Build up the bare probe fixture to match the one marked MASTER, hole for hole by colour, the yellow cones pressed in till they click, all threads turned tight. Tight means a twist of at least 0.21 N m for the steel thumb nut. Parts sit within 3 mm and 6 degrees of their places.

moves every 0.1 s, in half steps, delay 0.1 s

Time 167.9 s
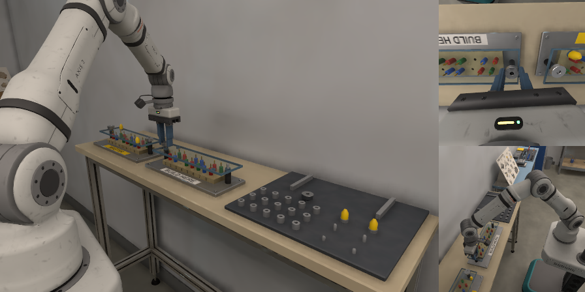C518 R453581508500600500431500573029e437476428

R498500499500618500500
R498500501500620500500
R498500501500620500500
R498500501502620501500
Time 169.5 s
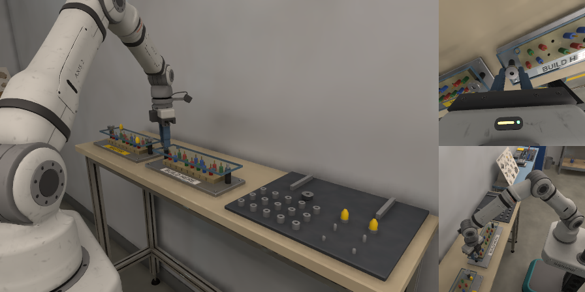C518 R453581508500600499535499406029e437476428

R501500502502618501500
R502500501502618501500
R502500501502620501500
R502500501500620500500
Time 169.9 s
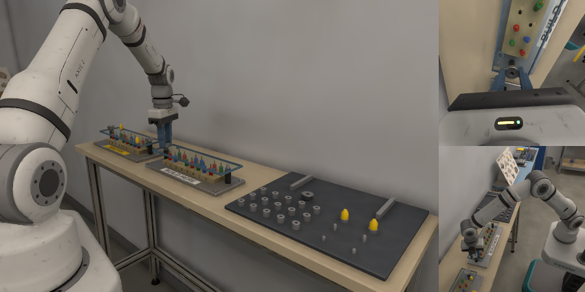C518 R453581508500600500450499414029e437476428

R500500500500618500500
R500500500500610500500
R500500500500570500500
hold
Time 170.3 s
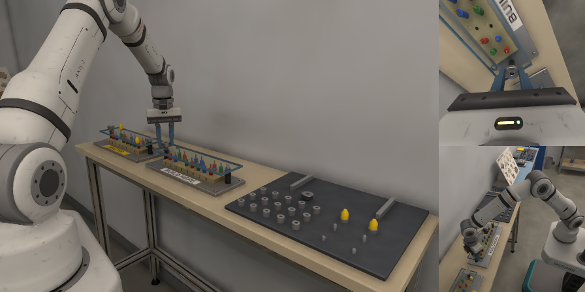C518 R453581508499600500402499482029e437476428

hold
hold
R500500500500500500510
R500500500500500500508
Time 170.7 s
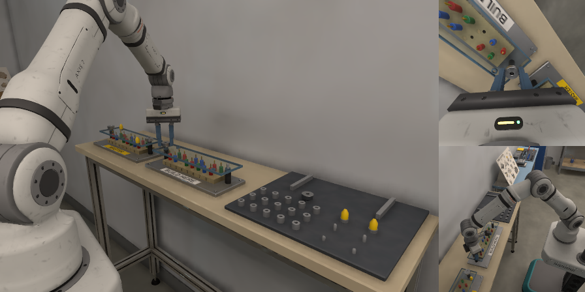C518 R453581508500600500400500493029e437476428

hold
hold
R500500500500474500500
R500500500500426500500
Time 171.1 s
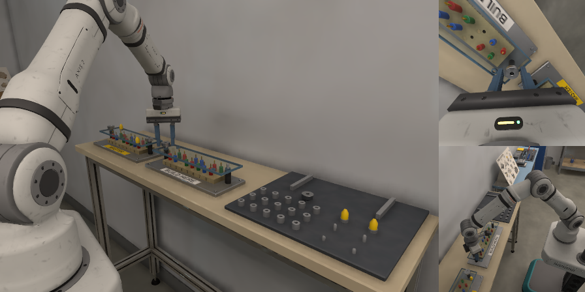C518 R453581508500600500400500491037e437476428

R500500500500394500500
R500500500500384500500
R500500500500382500500
R500500500500382500500
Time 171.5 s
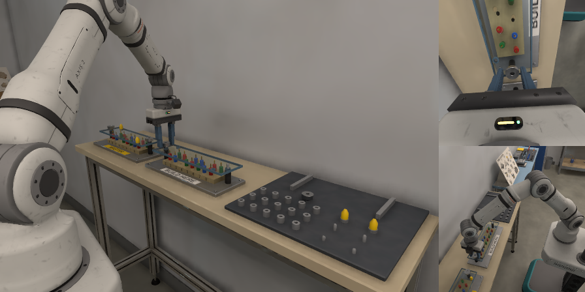C518 R453581509500600500435499424037e437477429

R499498498500382500500
R499498498500382500500
R500500500500382500500
R500500500500382500500
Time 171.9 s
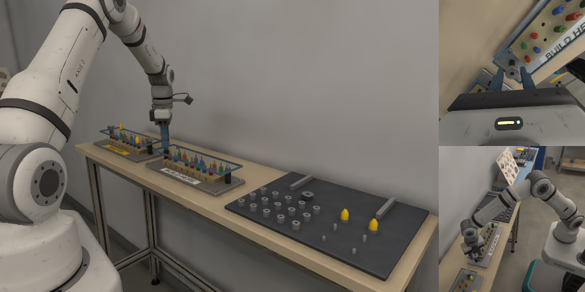C518 R453581508500600500518500402037e437476428

R500500500500380500500
R500498500500380500500
R500500500500382500500
R500500500500382500500
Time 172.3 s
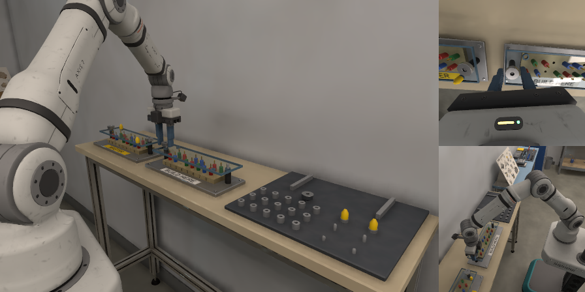C518 R453581508499600500588500452037e437476428

R500500500500382500500
R500500500501382498500
R500500500501382498500
R500498500500382500500
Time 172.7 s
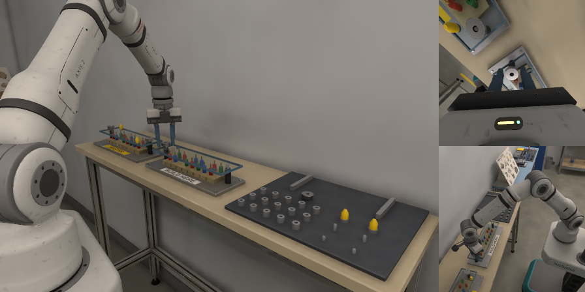C518 R453581508500600500593500537037e437476428

R500498500500382500500
R501500498500382500500
R500500500500382500500
R500500500500382500500
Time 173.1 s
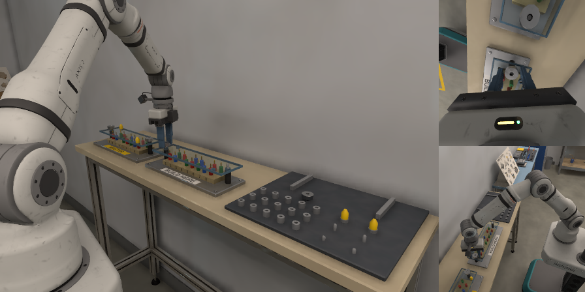C518 R453581508500600500530500595037e437476428

R500500500500382500500
R500500500500382500500
R500500500501382498500
R500500500501382498500
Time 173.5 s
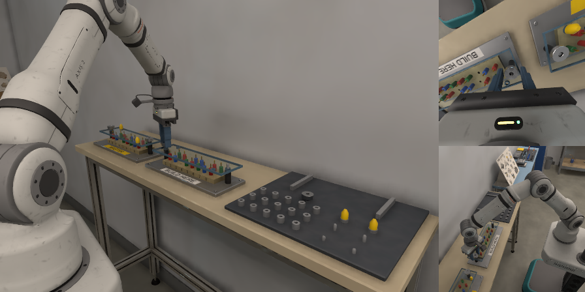C518 R453581509500600500445500584037e437477429

R498498499500408500500
R500498500500454500500
hold
hold
